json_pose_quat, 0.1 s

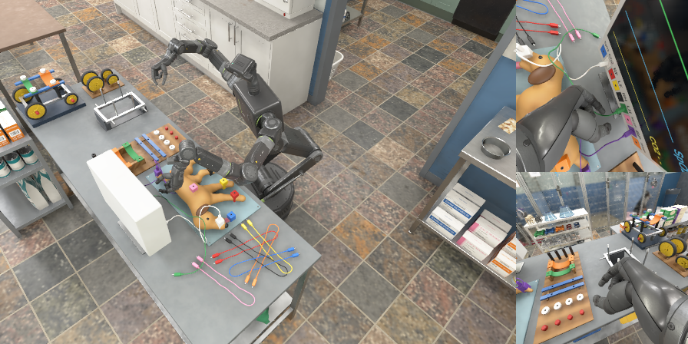R 503 -303 252, 23 63 -74, 94 -34 0, 9, tips 14 30 124, 15 64 126, 6 43 74, -10 40 66, -21 39 60. L 699 355 202, 72 -43 -54, 5 -75 66, 10, tips 15 -29 124, 15 -65 125, 6 -44 74, -10 -40 66, -22 -40 59. Base. Camera 782 1378 1446, -31 -57 -76, -90 44 5
{"right": {"position": [0.503, -0.303, 0.252], "rotation": [0.205, -0.764, -0.538, -0.293], "gripper": 0.009, "thumb": [0.014, 0.030, 0.124], "index": [0.015, 0.064, 0.126], "middle": [0.006, 0.043, 0.074], "ring": [-0.010, 0.040, 0.066], "little": [-0.021, 0.039, 0.060]}, "left": {"position": [0.699, 0.355, 0.202], "rotation": [0.317, 0.862, 0.164, 0.359], "gripper": 0.010, "thumb": [0.015, -0.029, 0.124], "index": [0.015, -0.065, 0.125], "middle": [0.006, -0.044, 0.074], "ring": [-0.010, -0.040, 0.066], "little": [-0.022, -0.040, 0.059]}, "base": [0.000, 0.000, 0.000]}

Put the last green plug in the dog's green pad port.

{"right": {"rotation": [0.204, -0.764, -0.538, -0.292], "thumb": [0.015, 0.030, 0.124], "index": [0.014, 0.064, 0.125], "middle": [0.006, 0.044, 0.074], "ring": [-0.010, 0.040, 0.065], "little": [-0.021, 0.039, 0.059]}, "left": {"position": [0.688, 0.351, 0.194], "rotation": [0.292, 0.885, 0.106, 0.347], "gripper": 0.011, "thumb": [0.015, -0.029, 0.125], "little": [-0.021, -0.039, 0.060]}}
